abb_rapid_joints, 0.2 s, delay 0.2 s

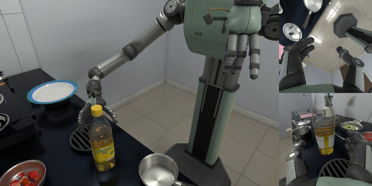R joints 29 39 -32 73 -41 26 119, 671 -154 142, 49 86 -17, 87 -49 1, 116, tips 0 -68 145, 23 66 147, 0 66 147, -23 66 147. L joints 156 36 -131 118 -71 46 -165, 435 215 435, 0 0 -100, -82 -57 0, 62, tips 0 41 145, 23 -39 147, 0 -39 147, -23 -102 129. Torso joints 824. Camera 954 376 625, -60 -61 -51, -71 70 -1
T_ROB_R: MoveAbsJ [29.4,38.5,-31.9,73.4,-41.4,26.0,119.3], vmax, fine, tool0;
T_ROB_R: g_MoveTo 115.8;
T_ROB_R: Set_thumb [0.0,-67.9,145.5];
T_ROB_R: Set_index [23.0,65.6,147.0];
T_ROB_R: Set_middle [0.0,65.6,147.0];
T_ROB_R: Set_ring [-23.0,65.6,147.0];
T_ROB_L: MoveAbsJ [156.4,35.5,-130.9,117.9,-71.1,46.4,-164.6], vmax, fine, tool0;
T_ROB_L: g_MoveTo 62.0;
T_ROB_L: Set_thumb [0.0,41.0,145.1];
T_ROB_L: Set_index [23.0,-38.6,146.6];
T_ROB_L: Set_middle [0.0,-38.6,146.6];
T_ROB_L: Set_ring [-23.0,-102.3,129.2];
Set_torso [824.1];

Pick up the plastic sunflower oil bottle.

T_ROB_R: MoveAbsJ [33.9,31.4,-35.6,67.0,-40.5,23.6,116.8], vmax, fine, tool0;
T_ROB_R: g_MoveTo 110.6;
T_ROB_R: Set_thumb [0.0,-65.8,144.9];
T_ROB_R: Set_index [23.0,59.9,146.2];
T_ROB_R: Set_middle [0.0,59.9,146.2];
T_ROB_R: Set_ring [-23.0,59.9,146.2];
T_ROB_L: MoveAbsJ [156.4,35.6,-130.8,118.0,-71.1,46.5,-164.6], vmax, fine, tool0;
T_ROB_L: g_MoveTo 61.7;
T_ROB_L: Set_thumb [0.0,40.9,145.1];
T_ROB_L: Set_index [23.0,-38.5,146.5];
T_ROB_L: Set_middle [0.0,-38.5,146.5];
T_ROB_L: Set_ring [-23.0,-103.4,129.2];
